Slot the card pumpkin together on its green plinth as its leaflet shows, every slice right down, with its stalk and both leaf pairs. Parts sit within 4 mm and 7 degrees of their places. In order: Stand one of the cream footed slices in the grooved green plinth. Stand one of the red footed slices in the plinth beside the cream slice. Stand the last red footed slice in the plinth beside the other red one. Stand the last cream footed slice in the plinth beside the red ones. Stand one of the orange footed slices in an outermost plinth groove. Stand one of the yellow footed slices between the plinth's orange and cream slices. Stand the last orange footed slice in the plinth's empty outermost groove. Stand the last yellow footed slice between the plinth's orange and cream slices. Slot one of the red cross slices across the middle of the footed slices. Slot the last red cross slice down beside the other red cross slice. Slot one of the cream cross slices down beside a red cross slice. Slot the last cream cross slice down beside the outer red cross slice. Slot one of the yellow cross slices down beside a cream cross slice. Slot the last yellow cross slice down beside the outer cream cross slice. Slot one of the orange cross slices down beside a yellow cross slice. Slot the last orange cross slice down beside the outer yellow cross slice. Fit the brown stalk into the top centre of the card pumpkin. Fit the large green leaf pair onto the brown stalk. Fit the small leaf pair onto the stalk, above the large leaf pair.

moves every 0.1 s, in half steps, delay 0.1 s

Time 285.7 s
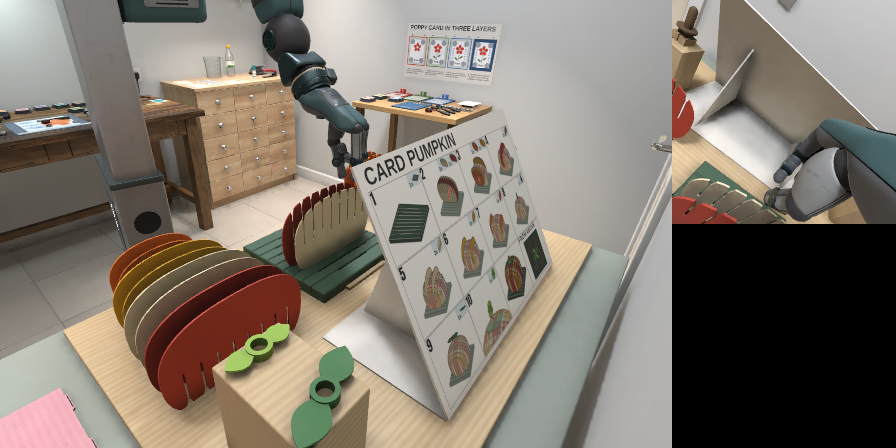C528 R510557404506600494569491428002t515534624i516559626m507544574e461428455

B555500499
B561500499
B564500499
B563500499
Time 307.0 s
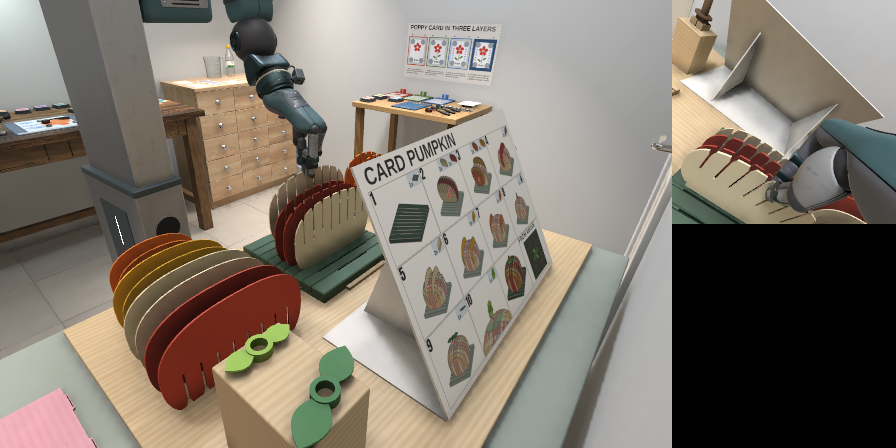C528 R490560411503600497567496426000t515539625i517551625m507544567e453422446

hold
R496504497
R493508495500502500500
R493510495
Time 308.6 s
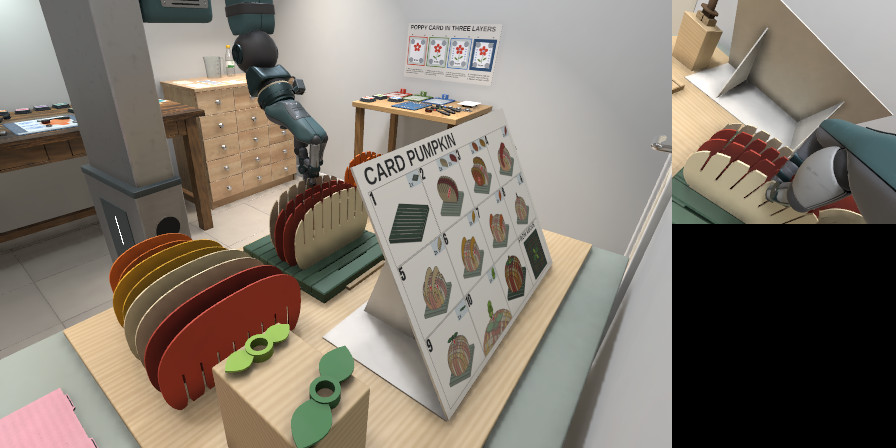C528 R490564412504600497568495426000t515539625i517551625m507544567e454427445

R496506497
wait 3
Rt501504499i500499500
Rt500499500i500501500
Rt500498500i500502501
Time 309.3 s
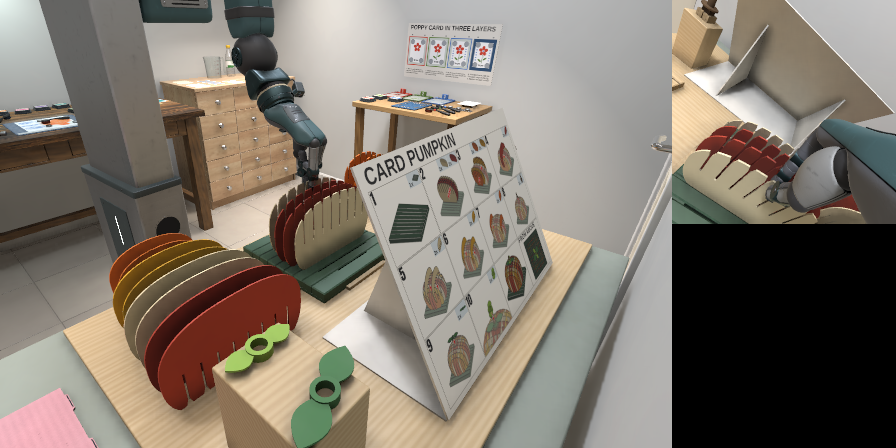C528 R490565412504600497567495426000t515539625i516552626m507544567e454428444

Rt500496500i499504501
Rt500494500i498510501m500500502
Rt500497500i499506500m500500504
Rt500501499i500503499m500500505
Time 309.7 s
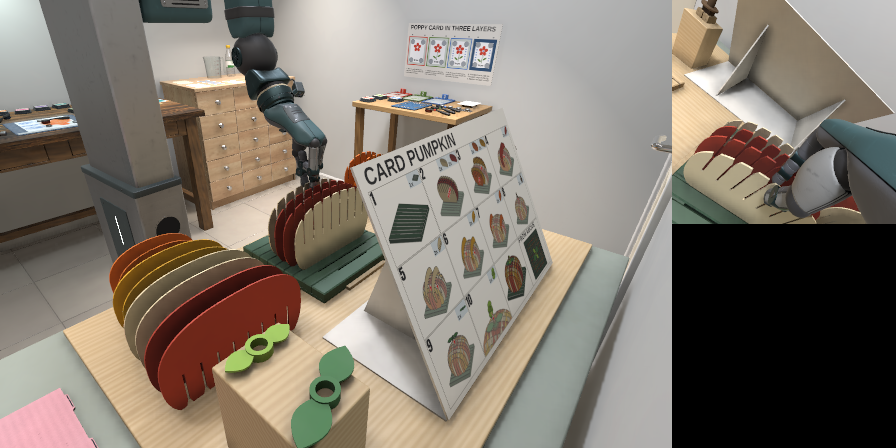C528 R490565412504600497567495426002t515533625i516557627m507544568e454428444

Ri500502499m500500505
Ri500501499
hold
R500492500
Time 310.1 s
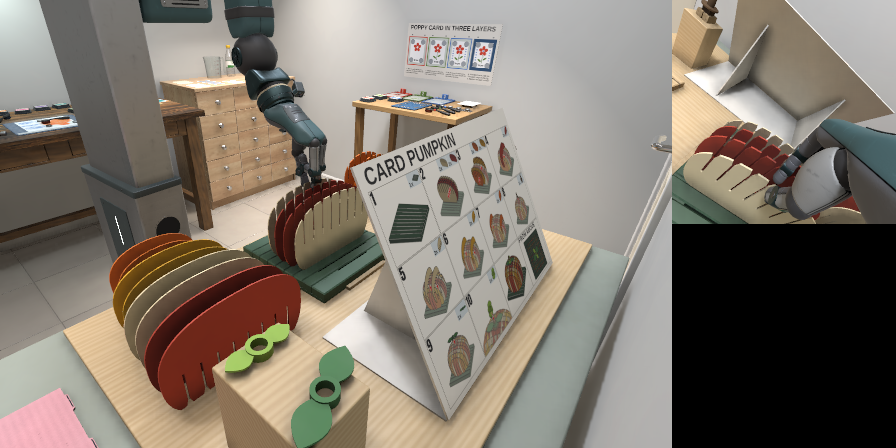C528 R490565412504600497567495426000t515536624i516558626m507543574e454428444

R500478500
R495470507t500498500i500502499
R487468518500500498500
R482474528498500498500t500499500
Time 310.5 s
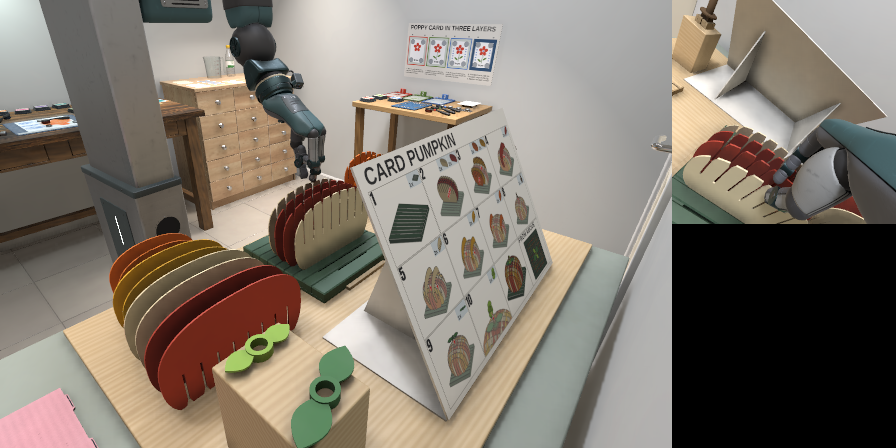C528 R489560413504600496567495426002t515534624i516559625m507544574e453422446

R480484532496498497500
R483492524
hold
hold
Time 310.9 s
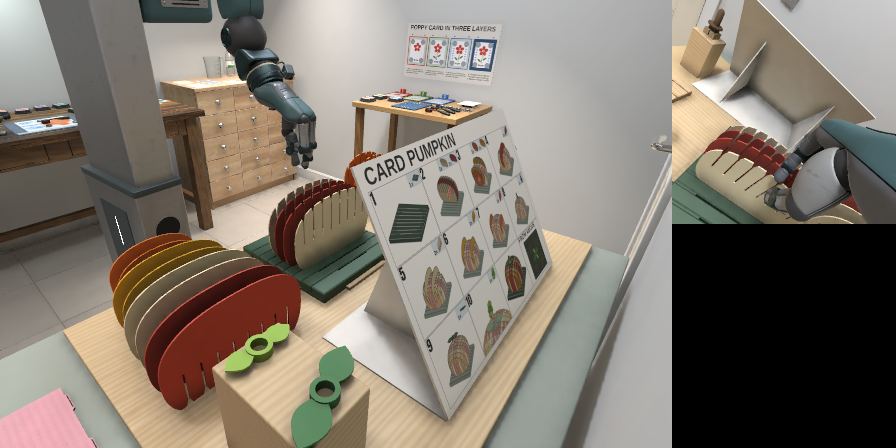C528 R485557418505600495568492427002t515534624i516560625m507544574e453420447

hold
B503500500
B512500501
B525500501
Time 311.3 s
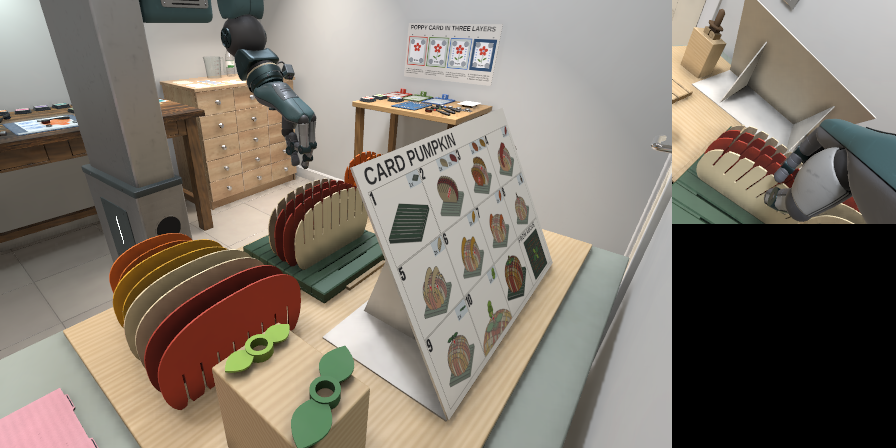C528 R486557418505600495568493427002t515534624i516560625m507544574e453420448

B537500501
B548500501
B556500501
B561500502
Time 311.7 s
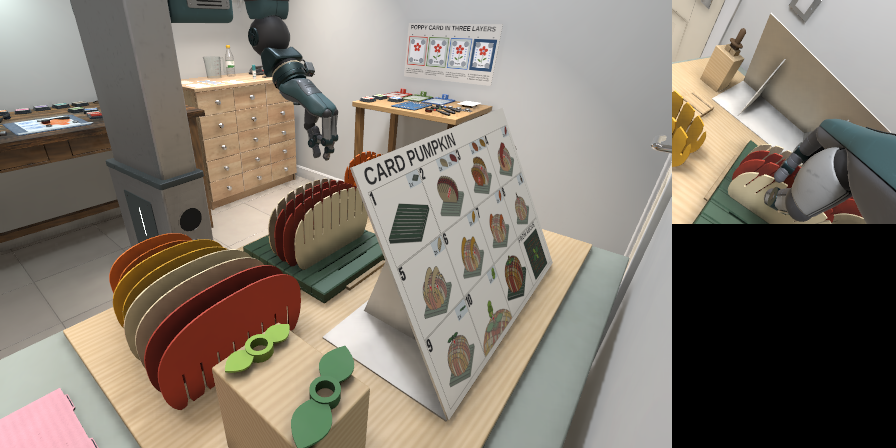C528 R499557435505600495568493427002t515534624i516560625m507544574e466420465

B563500502
B563500502
B559500502
B552500502
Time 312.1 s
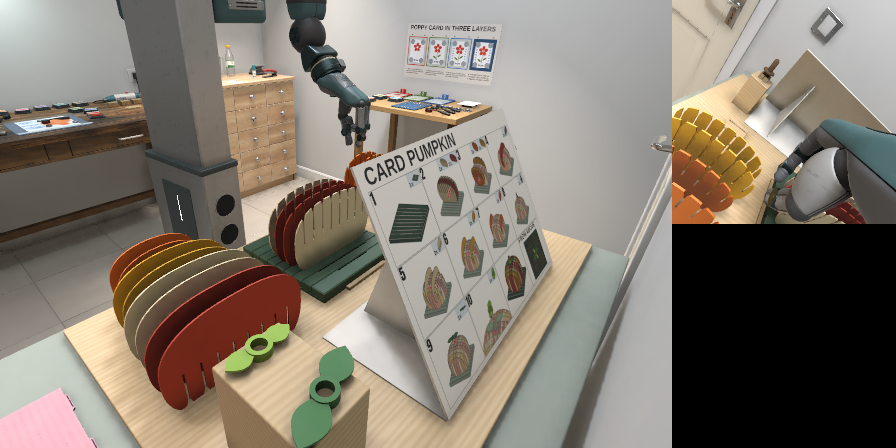C528 R516557457505600495569493428002t515534624i516560625m507544574e483420486

B542500501
B531500501
B518500500
hold
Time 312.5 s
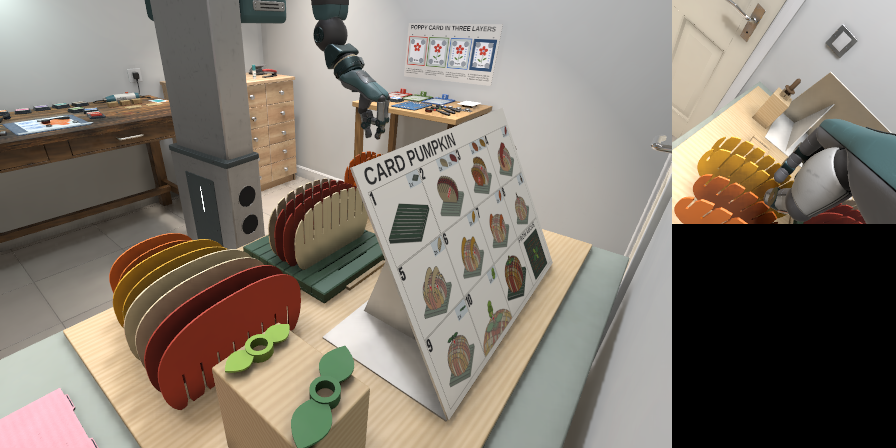C528 R524557468505600495569493428002t515534624i516560625m507544574e490420496

hold
hold
hold
hold
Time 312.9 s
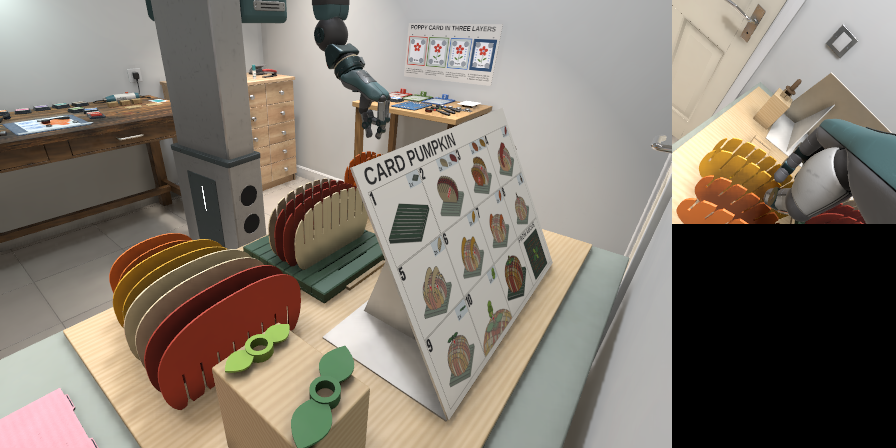C528 R524557468505600495569493428002t515534624i516560625m507544574e491420497

R500514498
R501532494498500500500
R501546496
R502550498498500500500
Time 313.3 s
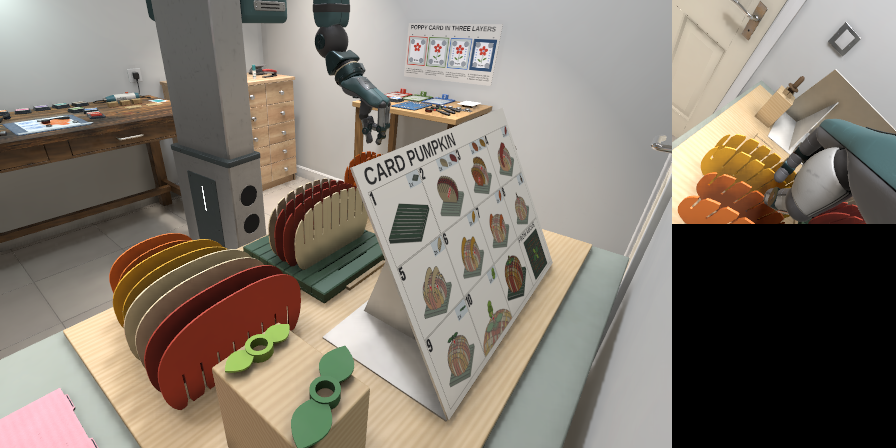C528 R525563468505600494569492428002t515534624i516560625m507544574e493425495

R502544500
R500534500
R498518500
hold
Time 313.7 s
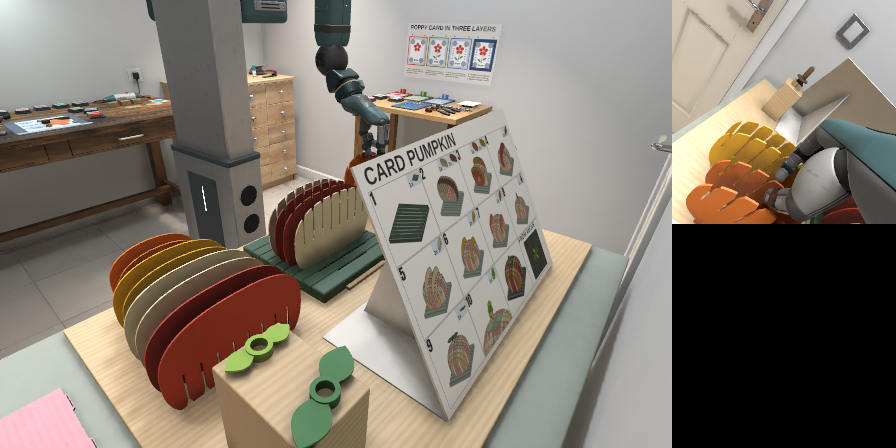C528 R525571467506600494569492428002t515534624i516560625m507544574e495433494

hold
Rt500505500i500497500
hold
Rt500505500i500497500
Rt500504500i500497500
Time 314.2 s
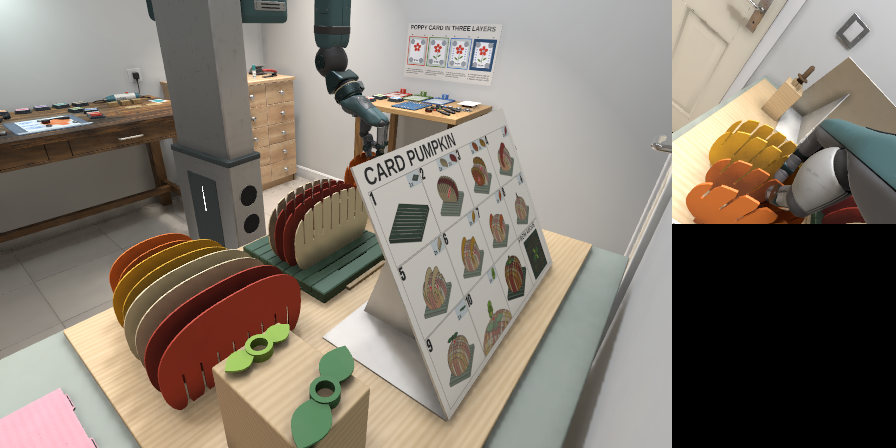C528 R525571467506600494569492428000t515539624i516557625m507544574e495433494

Rt500504500i500497500
Rt500504500i500496500
Rt500501500i500499500
Rt501505498i501496498m500500499
